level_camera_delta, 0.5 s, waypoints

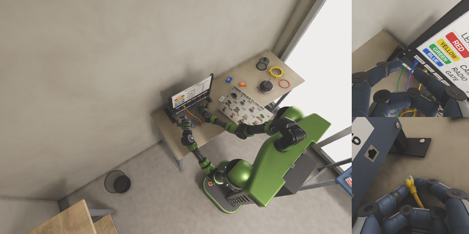R 208 1690 959, 20 67 72, 82 28 -49, 0, tips 0 -11 147, 12 14 146, -12 -22 97. L -28 1401 677, -40 55 74, 51 -53 67, 0, tips 0 13 146, 12 -21 146, -12 22 97. Base. Camera 2552, -4 89 45, 100 5 0

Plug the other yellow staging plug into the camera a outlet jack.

R501503500500500500500t500506494i500479489m500500500 L500500501t500500500i500499500m500500500 B500500500
